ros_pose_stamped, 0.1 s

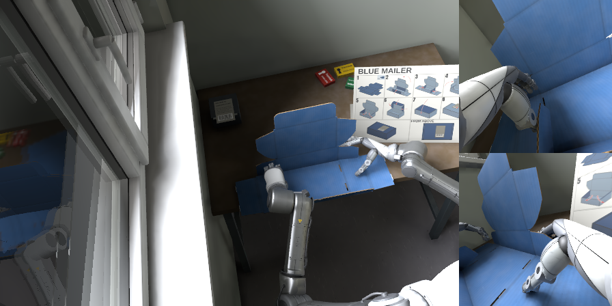R 699 5 835, 5 86 -51, 97 7 23, 104, tips 9 -9 133, 25 113 135, 6 113 136, -12 113 131. L 701 280 863, 24 -16 -96, -96 9 -25, 72, tips 11 -7 134, 25 -95 136, 6 -96 135, -11 -96 131. Base. Camera -125 539 2373, 56 -7 -82, -34 -93 -15
right_pose: {position: {x: 0.6990, y: 0.0048, z: 0.8349}, orientation: {x: -0.549, y: -0.673, z: -0.403, w: 0.288}}
right_gripper: {position: 0.1037}
right_thumb: {thumb_x: 0.0089, thumb_y: -0.0092, thumb_z: 0.1327}
right_index: {index_x: 0.0250, index_y: 0.1128, index_z: 0.1347}
right_middle: {middle_x: 0.0064, middle_y: 0.1125, middle_z: 0.1357}
right_ring: {ring_x: -0.0116, ring_y: 0.1128, ring_z: 0.1314}
left_pose: {position: {x: 0.7005, y: 0.2799, z: 0.8631}, orientation: {x: -0.661, y: 0.736, z: -0.139, w: 0.036}}
left_gripper: {position: 0.0723}
left_thumb: {thumb_x: 0.0114, thumb_y: -0.0069, thumb_z: 0.1340}
left_index: {index_x: 0.0247, index_y: -0.0954, index_z: 0.1357}
left_middle: {middle_x: 0.0063, middle_y: -0.0956, middle_z: 0.1354}
left_ring: {ring_x: -0.0114, ring_y: -0.0963, ring_z: 0.1314}
base: {forward: 0.0000, left: 0.0000, turn_left: 0.000}

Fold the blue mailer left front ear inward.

right_pose: {position: {x: 0.7005, y: 0.0063, z: 0.8191}, orientation: {x: -0.538, y: -0.682, z: -0.417, w: 0.266}}
right_thumb: {thumb_x: 0.0093, thumb_y: -0.0066, thumb_z: 0.1330}
right_index: {index_x: 0.0250, index_y: 0.1156, index_z: 0.1337}
right_middle: {middle_x: 0.0064, middle_y: 0.1127, middle_z: 0.1356}
right_ring: {ring_x: -0.0116, ring_y: 0.1129, ring_z: 0.1313}
left_pose: {position: {x: 0.7181, y: 0.3185, z: 0.8573}, orientation: {x: -0.630, y: 0.770, z: -0.100, w: -0.017}}
left_gripper: {position: 0.0718}
left_thumb: {thumb_x: 0.0119, thumb_y: -0.0072, thumb_z: 0.1341}
left_index: {index_x: 0.0246, index_y: -0.0947, index_z: 0.1357}
left_middle: {middle_x: 0.0064, middle_y: -0.0949, middle_z: 0.1354}
left_ring: {ring_x: -0.0114, ring_y: -0.0964, ring_z: 0.1314}
base: {forward: 0.0001, left: -0.0001, turn_left: 0.000}
